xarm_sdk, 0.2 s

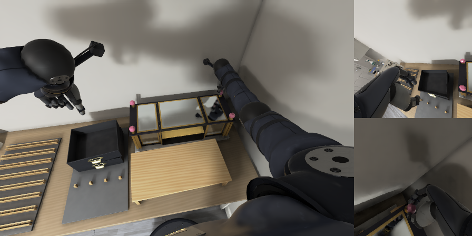R 627 -550 203, -3 10 -99, 27 -96 -11, 19, tips 12 29 124, 25 62 125, 6 65 125, -10 43 56, -22 42 51. L 531 101 475, 0 0 -100, -87 -50 0, 29, tips 15 -25 124, 24 -68 125, 7 -69 125, -10 -40 66, -21 -39 60. Base. Head -25 52. Camera 119 -32 827, 56 -26 -79, -43 -90 0
right.set_servo_cartesian([627.1, -550.1, 202.9, -173.9, -0.1, 15.7])
right.set_gripper_position(170)
right.move_thumb(12.4, 29.4, 123.9)
right.move_index(24.6, 62.1, 125.0)
right.move_middle(5.9, 65.0, 125.2)
right.move_ring(-9.7, 42.9, 55.9)
right.move_little(-21.9, 41.9, 50.8)
left.set_servo_cartesian([530.9, 100.7, 474.5, 179.9, 0.4, -59.9])
left.set_gripper_position(254)
left.move_thumb(14.6, -24.8, 124.4)
left.move_index(23.5, -68.3, 125.5)
left.move_middle(6.5, -68.6, 125.5)
left.move_ring(-9.6, -40.3, 65.7)
left.move_little(-21.5, -38.9, 59.5)
base.move(0.0, 0.0, 0.0)
head.move(-25.4, 52.0)

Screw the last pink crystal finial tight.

right.set_servo_cartesian([625.8, -550.7, 202.6, -173.8, -0.1, 13.9])
right.set_gripper_position(37)
right.move_thumb(25.6, 49.5, 117.6)
right.move_index(22.0, 53.5, 121.9)
right.move_middle(5.5, 53.6, 120.8)
right.move_ring(-10.2, 42.4, 56.1)
right.move_little(-21.2, 41.1, 51.5)
left.set_servo_cartesian([530.4, 100.7, 474.8, 179.9, 0.4, -59.9])
left.set_gripper_position(256)
left.move_thumb(14.7, -24.9, 124.4)
left.move_index(23.5, -68.1, 125.4)
left.move_middle(6.4, -68.3, 125.4)
left.move_ring(-9.6, -40.2, 65.3)
left.move_little(-21.4, -39.0, 59.5)
